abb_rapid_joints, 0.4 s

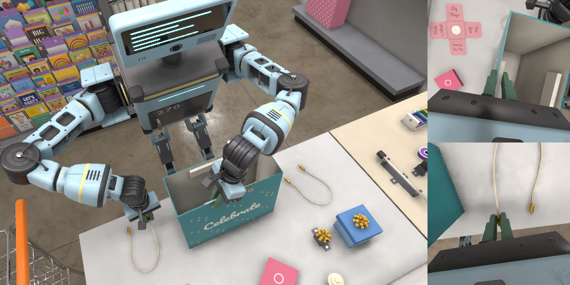R joints 131 55 -123 123 -95 68 63, 415 -263 60, 0 0 -100, 7 -100 0, 10. L joints 127 11 -87 74 -71 77 -28, 555 -50 266, 0 -39 -92, -100 1 0, 13. Torso joints 401. Base. Camera 918 -173 1043, -57 21 -79, 41 91 -5
T_ROB_R: MoveAbsJ [131.0,55.0,-122.9,122.8,-95.2,67.7,62.7], vmax, fine, tool0;
T_ROB_R: g_MoveTo 9.6;
T_ROB_L: MoveAbsJ [127.2,11.4,-86.8,73.7,-71.3,77.3,-27.9], vmax, fine, tool0;
T_ROB_L: g_MoveTo 12.8;
Set_torso [401.2];
Set_base [0.0,0.0,0.0];

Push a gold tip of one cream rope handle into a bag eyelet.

T_ROB_R: MoveAbsJ [143.3,60.1,-118.3,127.8,-82.9,78.4,25.0], vmax, fine, tool0;
T_ROB_R: g_MoveTo 0.1;
T_ROB_L: MoveAbsJ [127.8,11.5,-86.7,73.9,-71.3,77.4,-27.6], vmax, fine, tool0;
T_ROB_L: g_MoveTo 0.0;
Set_torso [398.3];
Set_base [0.0,0.1,0.0];
